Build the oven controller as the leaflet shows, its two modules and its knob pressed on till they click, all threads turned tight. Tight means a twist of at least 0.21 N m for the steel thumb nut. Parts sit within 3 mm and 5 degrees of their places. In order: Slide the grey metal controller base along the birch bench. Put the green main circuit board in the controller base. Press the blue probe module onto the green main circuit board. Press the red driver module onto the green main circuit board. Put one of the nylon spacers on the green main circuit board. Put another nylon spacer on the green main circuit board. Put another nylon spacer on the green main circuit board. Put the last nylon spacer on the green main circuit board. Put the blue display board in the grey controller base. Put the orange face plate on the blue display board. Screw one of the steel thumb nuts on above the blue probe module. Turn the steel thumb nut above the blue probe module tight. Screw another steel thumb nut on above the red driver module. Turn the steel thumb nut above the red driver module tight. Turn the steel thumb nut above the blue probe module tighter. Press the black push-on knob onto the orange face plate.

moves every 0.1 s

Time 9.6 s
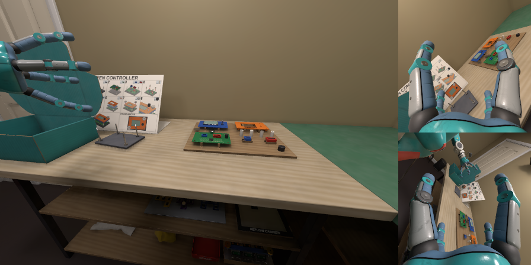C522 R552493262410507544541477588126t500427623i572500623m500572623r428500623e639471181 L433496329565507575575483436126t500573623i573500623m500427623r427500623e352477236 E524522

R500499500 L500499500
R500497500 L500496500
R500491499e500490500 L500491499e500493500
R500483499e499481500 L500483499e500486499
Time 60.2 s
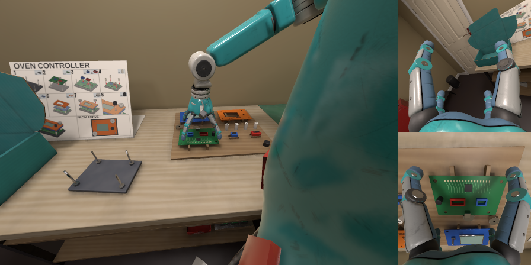C536 R502570354499600501424499566126t500414615i586500615m500586615r414500615e564479357 L387492184439507579577483561126t500573623i573500623m500427623r427500623e461472085 E445536

R500503499
R500506499
R501509499
R501513499
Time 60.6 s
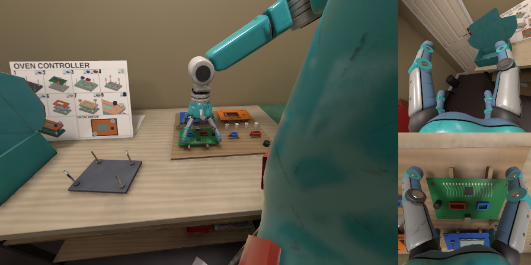C536 R502573354500600501424500566126t500414615i586500615m500586615r414500615e563481357 L387492184439507579577483561126t500573623i573500623m500427623r427500623e461472085 E445536

R501515500
R500513500
R500510500
hold
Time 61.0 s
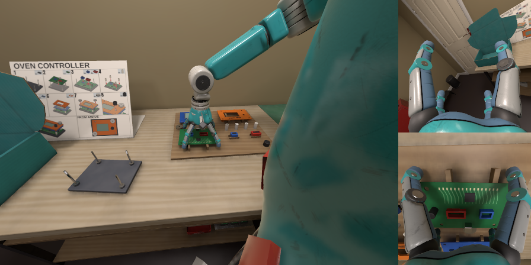C536 R502579353500600500424500566126t500414615i586500615m500586615r414500615e562485357 L387492184439507579577483561126t500573623i573500623m500427623r427500623e461472085 E445536

hold
hold
Rt500509506i492500506m500492506r508500506
R500499500t500513508i488500508m500488508r512500508
Rt500513507i487500507m500487507r513500507
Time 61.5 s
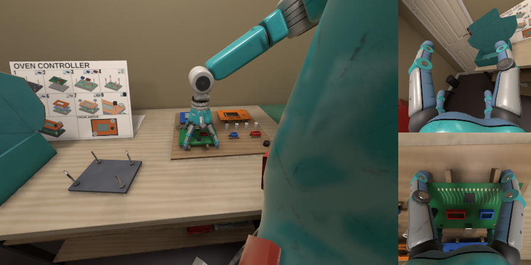C536 R502579354500600501424500566126t500423621i579500620m500579620r421500620e562485357 L387492184439507579577483561126t500573623i573500623m500427623r427500623e461472085 E445536

Rt500504502i496500502m500496502r504500502
Ri492500503m500491503r509500503
Rt500507502i485500505m500484505r516500505
Rt500510503i481500506m500481506r519500506
Rt500511504
Rr516500505
Rt500509503
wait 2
R501499500
R501496500499500500500
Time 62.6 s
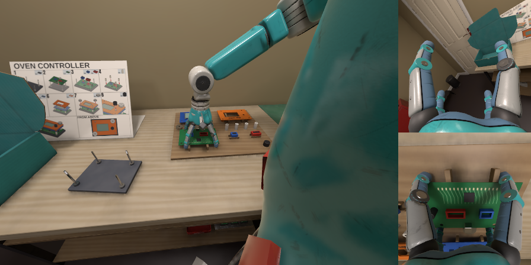C536 R502579354500600501425500566126t500424621i576500621m500576621r424500621e562485357 L387492184439507579577483561126t500573623i573500623m500427623r427500623e461472085 E445536

R501490500
R499481500500500500500
R496470497502500501500t500510503i483499505m500484505r516499505
R490462493503501503500i483499505r516499505
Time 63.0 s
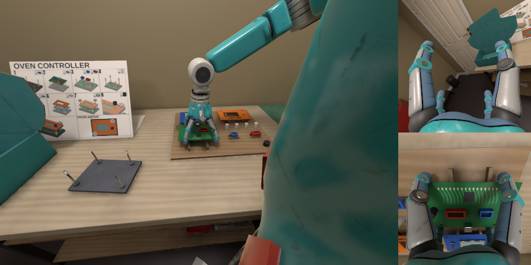C536 R501571353500600501425499566126t500424621i576500621m500576621r424500621e563481357 L387492184439507579577483561126t500573623i573500623m500427623r427500623e461472085 E445536

R478463486507501506500i484499505r516499505
R467468479510501509500i484498505r516498505
R460475474510502512500i484498505r516498505e480504503
R457482472508502512500i484498505r516498505
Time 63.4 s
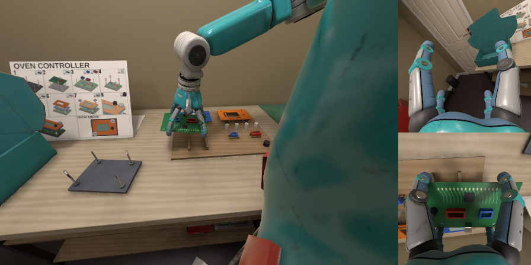C536 R488558346487598514427481566126t500424621i576500621m500576621r424500621e559478358 L387492184439507579577483561126t500573623i573500623m500427623r427500623e461472085 E445536

R455487472503501509500t500510504i484498505r516498505
R454490472499501506500i484498505r516498505
R454494473497502504500i484498505r515498505
R454496472496502503500i484498505r515498505
